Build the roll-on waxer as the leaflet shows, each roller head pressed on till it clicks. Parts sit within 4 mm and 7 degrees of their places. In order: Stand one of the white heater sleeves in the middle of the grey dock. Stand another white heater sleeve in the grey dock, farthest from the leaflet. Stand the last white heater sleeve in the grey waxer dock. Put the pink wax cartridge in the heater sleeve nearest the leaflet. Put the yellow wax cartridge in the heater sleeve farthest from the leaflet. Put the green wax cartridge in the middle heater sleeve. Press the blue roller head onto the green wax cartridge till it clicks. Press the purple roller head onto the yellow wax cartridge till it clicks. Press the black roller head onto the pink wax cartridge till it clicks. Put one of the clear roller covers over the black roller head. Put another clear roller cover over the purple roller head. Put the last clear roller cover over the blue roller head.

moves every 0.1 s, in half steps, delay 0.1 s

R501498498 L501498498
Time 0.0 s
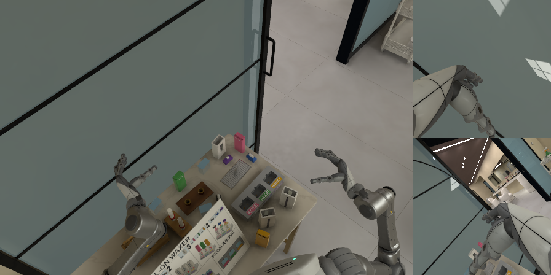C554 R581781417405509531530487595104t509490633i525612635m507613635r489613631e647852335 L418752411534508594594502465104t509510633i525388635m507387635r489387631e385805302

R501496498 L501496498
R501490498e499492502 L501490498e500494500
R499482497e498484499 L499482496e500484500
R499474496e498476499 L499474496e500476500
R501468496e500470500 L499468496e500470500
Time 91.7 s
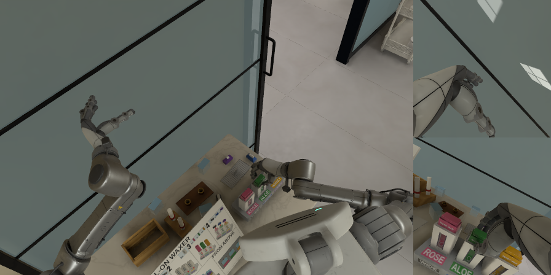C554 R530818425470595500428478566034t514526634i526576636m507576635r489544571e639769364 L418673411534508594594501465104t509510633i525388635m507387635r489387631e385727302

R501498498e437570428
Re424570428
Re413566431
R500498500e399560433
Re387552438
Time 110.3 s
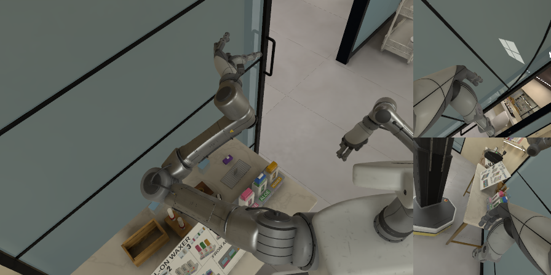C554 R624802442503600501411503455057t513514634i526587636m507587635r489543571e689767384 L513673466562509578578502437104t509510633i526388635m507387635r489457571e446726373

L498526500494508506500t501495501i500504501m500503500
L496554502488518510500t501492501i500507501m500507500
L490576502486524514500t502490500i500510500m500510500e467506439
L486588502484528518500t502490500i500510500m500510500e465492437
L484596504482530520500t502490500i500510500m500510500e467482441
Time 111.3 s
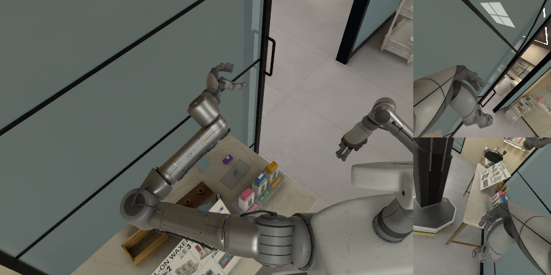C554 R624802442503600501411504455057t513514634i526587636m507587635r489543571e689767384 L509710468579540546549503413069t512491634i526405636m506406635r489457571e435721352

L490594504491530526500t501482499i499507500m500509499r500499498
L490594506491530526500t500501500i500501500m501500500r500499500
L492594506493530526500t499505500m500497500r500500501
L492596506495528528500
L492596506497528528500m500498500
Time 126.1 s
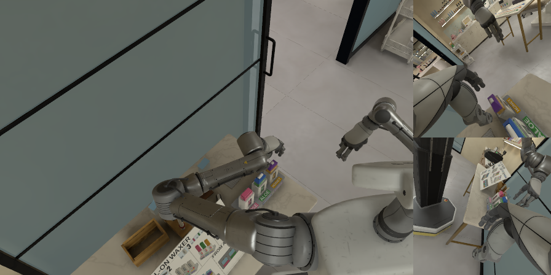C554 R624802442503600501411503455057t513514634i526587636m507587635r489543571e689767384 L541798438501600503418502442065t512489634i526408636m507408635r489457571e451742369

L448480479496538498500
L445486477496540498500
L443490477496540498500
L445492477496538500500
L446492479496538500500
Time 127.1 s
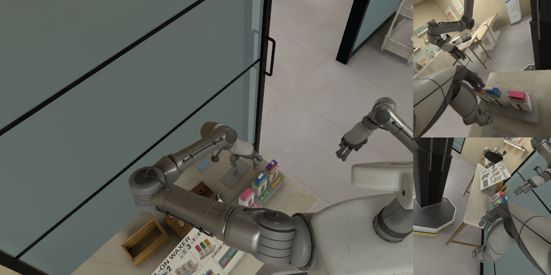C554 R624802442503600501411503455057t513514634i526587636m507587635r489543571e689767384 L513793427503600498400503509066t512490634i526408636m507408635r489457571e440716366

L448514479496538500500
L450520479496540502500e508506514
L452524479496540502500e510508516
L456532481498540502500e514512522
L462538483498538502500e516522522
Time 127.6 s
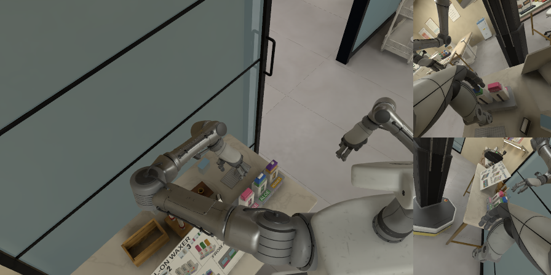C554 R624802442503600501411504455057t513514634i526587636m507587635r489543571e689767384 L500798422502600495410504543066t512490634i526408636m507408635r489457571e440717367

L468544485496538504500
L472548485496540504500
L478550489498540502500
L484552490498538502500
L488554492498538504500
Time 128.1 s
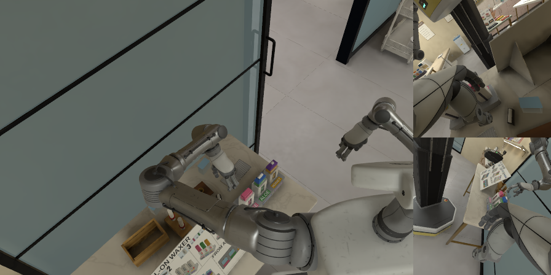C554 R624802442503600501411504455057t513514634i526587636m507587635r489543571e689767385 L492811419499600493430504572066t512490634i526408636m507408635r489457571e445723372

L492556494500538504500
L496556496500540504500
L498556496500540504500
L500556496500538504500e541532531
L502556496500536504500
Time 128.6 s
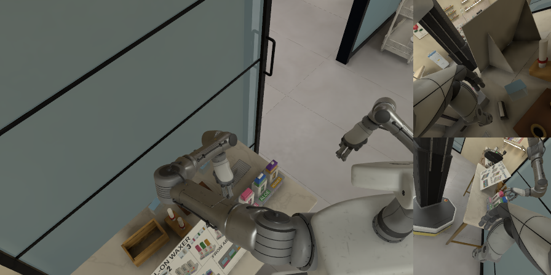C554 R624802442503600501411504455057t513514634i526587636m507587635r489543571e689767384 L489826418494600493459504591066t512490634i526408636m507408635r489457571e453733378

L502546498500532502500
L502534498500524502500
L502518498500514502500
L502508496500506502500
hold
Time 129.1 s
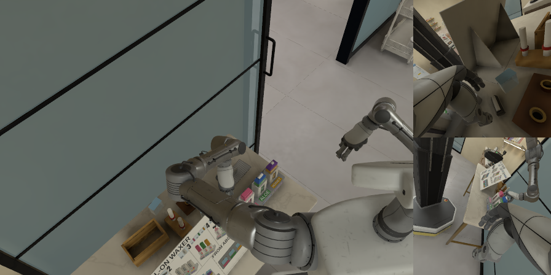C554 R624802442503600501411503455057t513514634i526587636m507587635r489543571e689767384 L490836418491599494480504598066t512490634i526408636m507408635r489457571e460739383

L500500498
hold
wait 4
L490518494502504500500t500498500i500503500m500503500
L482538492t501487499i499506500m500506499r500500499
L482552490500504500500t500499500i500501500m500501500r500500501
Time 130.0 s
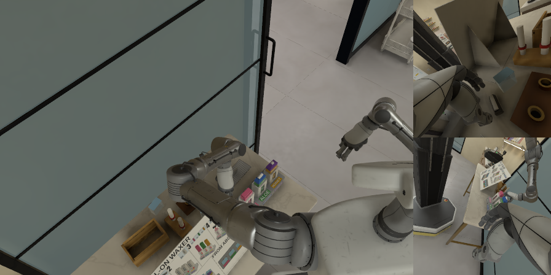C554 R624802442503600501411503455057t513514634i526587636m507587635r489543571e689767384 L488839418491599495482503598063t512489634i526410636m507410635r489457571e461740383

L486554494t500501500i500500499m500499500r500500501
L494548496t499505500i500499500m500499500
L500536496
L502518498
L502504498
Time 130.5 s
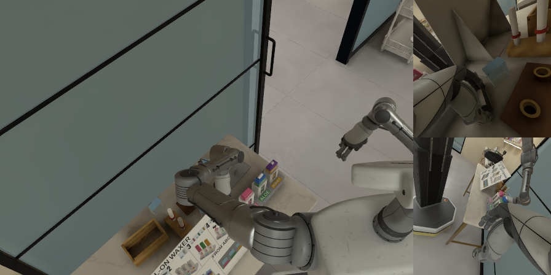C554 R624802442503600501411503455057t513514634i526587636m507587635r489543571e689767384 L486851417490599495483504598060t512487634i525411636m507411635r489457572e466748383

hold
hold
Lt500498500i500501500m500501500
Lt501495500i500505500m500505500
Lt501495500
Li500505500m500505500
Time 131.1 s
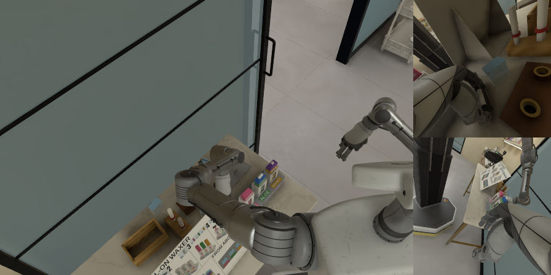C554 R624802442503600501411503455057t513514634i526587636m507587635r489543571e689767384 L486851417490599496483503598058t512487634i525413636m507413635r489457572e466748382

Lt501495500i500505500m500505500
Li500505500m500505500
Li500506500m500505500
Lt501495500i500506500m500504500
Lt500499500i500506500m500505500
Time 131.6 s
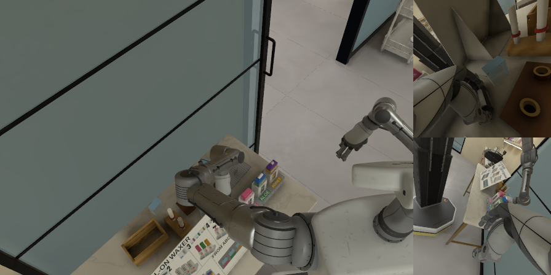C554 R624802442503600501411503455057t513514634i526587636m507587635r489543571e689767384 L486851418490599496483503598049t513486634i525421636m507421635r489457572e466748382

Lt500496500i500502500m500501500
Lt501487499i499505499m500503499r500499498
Lt502478497i499508498m500506498r500500497
Lt502476496i499509497m500508497r500500497
Lt502476496i499511497m500509497r500500497
Lt502477496r500500497
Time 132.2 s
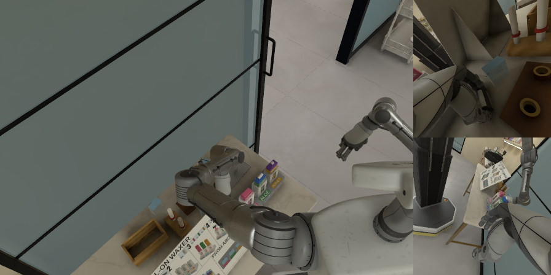C554 R624802442503600501411503455057t513514634i526587636m507587635r489543571e689767384 L486851418490599496483503598045t513485634i526424636m507423635r489457569e466748382

Lt502477497r500500497
Lt502477497r500499497
L500496496t502477496r500499497
L500476496498496500500t502477496r500499497
L500454498500490500500t502477496r500499497e480472502
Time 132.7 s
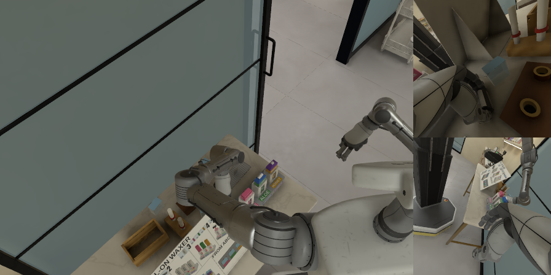C554 R624802442503600501411503455057t513514634i526587636m507587635r489543571e689767384 L486851417490599495483503598045t513484634i526424635m507423635r489456564e466748382

L500448500500478500500t502477496
L500454498500468500500t502477496r500499498
L500460498500464500500t502477496r500499499
L500460498500462500500t502477496
L500460498500462498500t502477496
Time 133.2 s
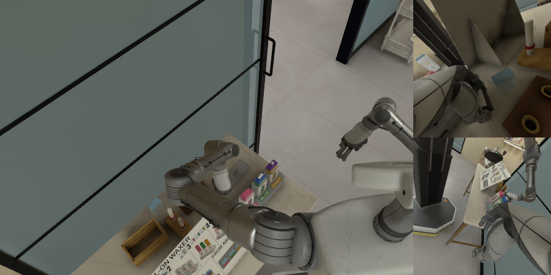C554 R624802442503600501411503455057t513514634i526587636m507587635r489543571e689767384 L486840417491599494463502593045t513484634i526424635m507423635r489454560e458741380

L500460498498462498500t502477496
L500460498500462500500t502477496
L500460498500462500500t502477496
L500460498500462498500t502477496e474474481
L502462498500462498500t502477496
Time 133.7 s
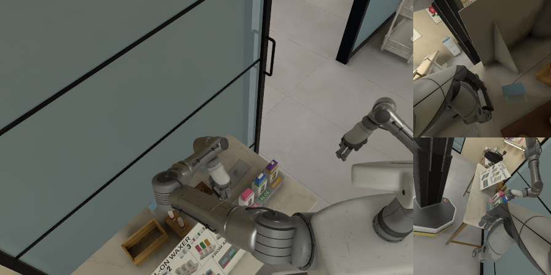C554 R624802442503600501411503455057t513514634i526587636m507587635r489543571e689767384 L486829417494599491433502574045t513484634i526424635m507423635r489454560e450735374

L504462498500462500500t502477496
L506462496500462500500t502477496
L508460496500462500500t502477496
L510460496500462498500t502477496
L512462496500462498500t502477496
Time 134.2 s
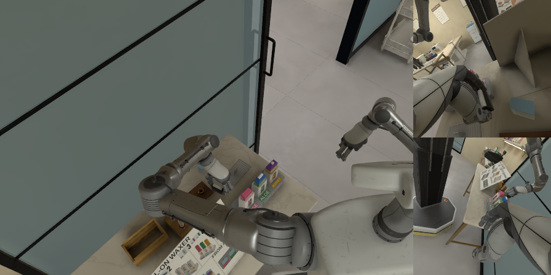C554 R624802442503600501411503455057t513514634i526587636m507587635r489543571e689767384 L487820417497599489412502547045t513484634i526424635m507423635r489454560e443728366

L516466494500462500500t502477496
L518466494500462500500t502477496e479472472
L522468491500462498500t502477496e481472474
L526472491500462498500t502477496
L530476491502462500500t502477496
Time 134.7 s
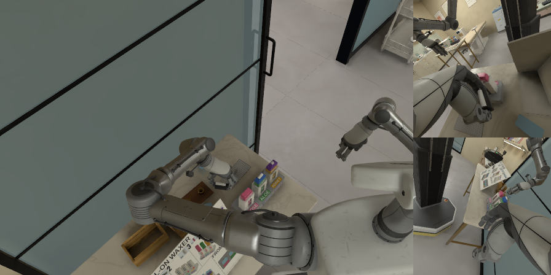C554 R624802442503600501411503455057t513514634i526587636m507587635r489543571e689767384 L491811416501599489401503514045t513484634i526424635m507423635r489454560e437721358

L532480489502462500500t502477496
L534484489500462500500t502477496
L536488489500462500500t502477496
L538494489500462500500t502477496
L538498487502462500500t502477496
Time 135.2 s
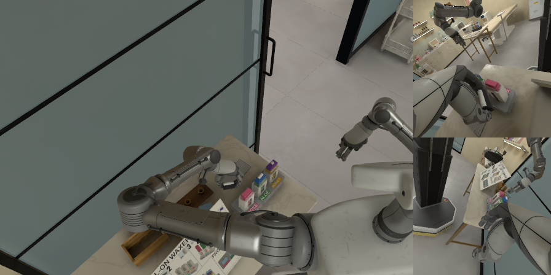C554 R624802442503600501411504455057t513514634i526587636m507587635r489543571e689767384 L499806414504599490402502479045t513484634i526424635m507423635r489454560e433715351

L538500487502462500500t502477496
L538500487502462500500t502477496
L538504487500462500500t502477496
L540506489500464498500t502477496
L538508489502464498500t502477496
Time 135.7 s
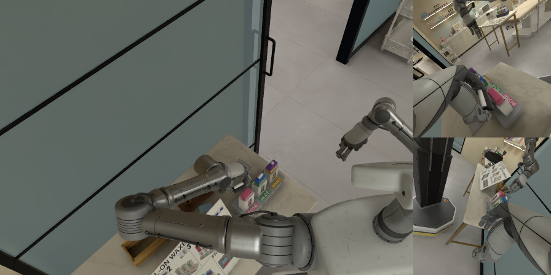C554 R624802442503600501411503455057t513514634i526587636m507587635r489543571e689767385 L509806412507599492415501447045t513484634i526424635m507423635r489454560e432718345

L530508489502468500500t502477496
L522506491502476500500t502477496
L514504496502484500500t502477496
L508502498t502477496
Lt502477496e502502506
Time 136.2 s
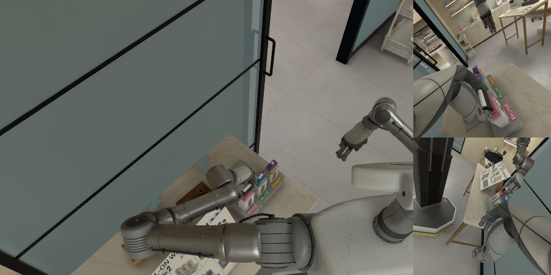C554 R624802442503600501411503455057t513514634i526587636m507587635r489543571e689767385 L516808410510599494431503428045t513484634i526424635m507423635r489454560e434732336

L502500498500500502500t502477496
Lt502477496
Lt502477496
Lt502477496
Lt502477496
L502498498t502477496
Lt502477496
Lt502477496
Lt502477496
Lt502477496
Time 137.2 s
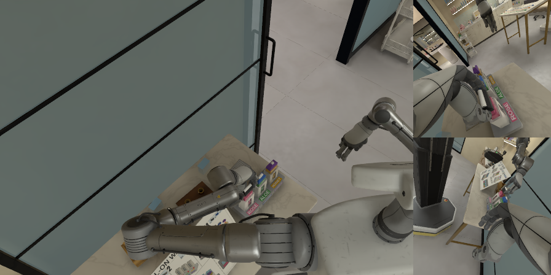C554 R624802442503600501411504455057t513514634i526587636m507587635r489543571e689767385 L517808410509599495432502427045t513484634i526424635m507423635r489454560e434732337

Lt502477496
L502502498t504462490i498518496m499516495r500500501
L500510498500500498500t507445478i497527491m498525490
L498518498t508442475i496529489m498527488
L500524498t508442474i496531488m499529487r500500499
L502524496t508442474i497532488
L500526496t508442474
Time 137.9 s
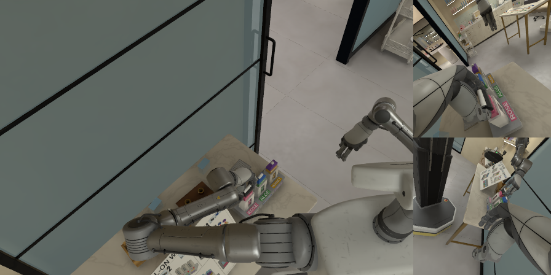C554 R624802442503600501411504455057t513514634i526587636m507587635r489543571e689767385 L516812410510599494432503427043t513482634i524423636m505423635r489454561e435734336

L500534496t508443474
L500534498t508441474i494530489m499528488
L500530496t508441474
L500528496t508440474
L500524496t508440474i497529489
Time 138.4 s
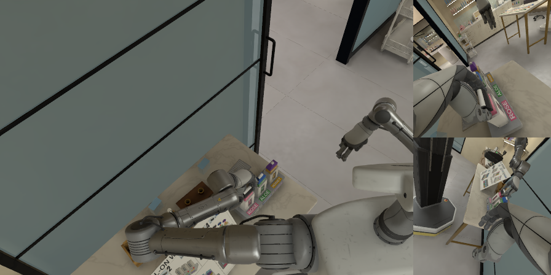C554 R624802442503600502411504455057t513514634i526587636m507587635r489543571e689767385 L517815410510599495431503427043t513484634i525426635m507425634r489454560e435737336

L498514496t508440474
L498504496t508440474
L500496496t508440474
L500494496t508440474
L500494496t508440474
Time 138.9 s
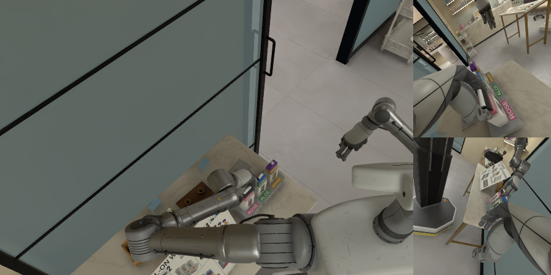C554 R624803443503600501411503455057t513514634i526587636m507587635r489543571e689767385 L516814410510599494431503427043t513484634i526426635m507425634r489454560e435736336

Lt508440474
Lt508440474i496530489
Lt508440474
Lt508440474
Lt505453485i497523493m499521492
Lt501483498i499508498m500508498
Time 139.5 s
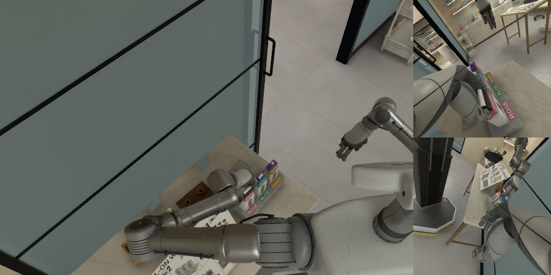C554 R624802442503600501411504455057t513514634i526587636m507587635r489543571e689767385 L516814410510599495432503427043t513484634i526425635m507424634r489454560e435736336

Lt500501500i500499500m500501500
Lm500499500
Lt500499500i500499500
Lt500499500i500499500m500499500
Lt500501500i500497500m500497500
Lt500502499i500493500m500493500r500501503
Li500491500m500490500r500502506
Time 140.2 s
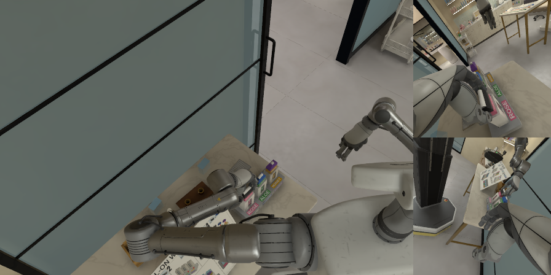C554 R624802442503600501411504455057t513514634i526587636m507587635r489543571e689767385 L516814410510599494432503427049t512488634i526423636m507422635r489454560e435736336

Lt500499500i500493500r500503507
Lt500498501m500497501r500501506
Lt500497501r500500505
Li499499500m500501500
L500498496t500497500r500500502
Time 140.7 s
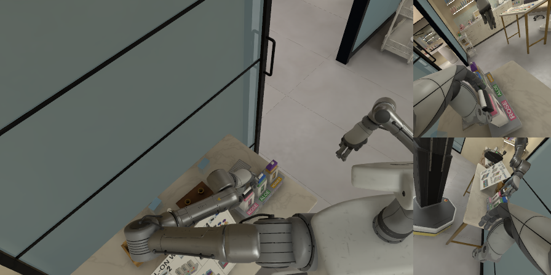C554 R624802442503600501411504455057t513514634i526587636m507587635r489543571e689767385 L516814410510599494432503427059t512488634i526413636m507412636r489456569e435736336

hold
L498498494
L496500492
hold
hold
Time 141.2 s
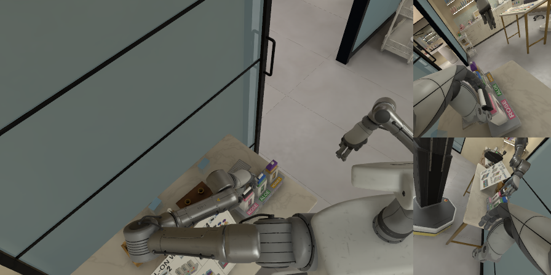C554 R624802442503600501411503455057t513514634i526587636m507587635r489543571e689767385 L516814409510599494432503427056t513485634i525413636m507413635r489456571e435735335

hold
L502476498
L502452498
L500444498
L502450498
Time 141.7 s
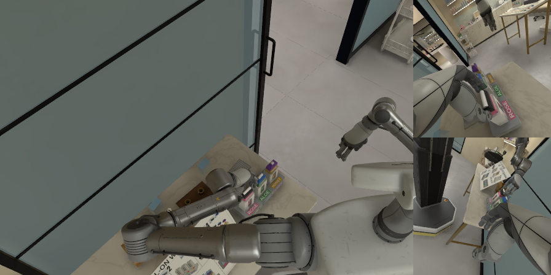C554 R624802442503600501411504455057t513514634i526587636m507587635r489543571e689767385 L515809409510599495432503427056t513485634i525413636m507413635r489456571e434732335

L502468498
hold
L500498498
hold
L498496502t500502500i500498500m500498500
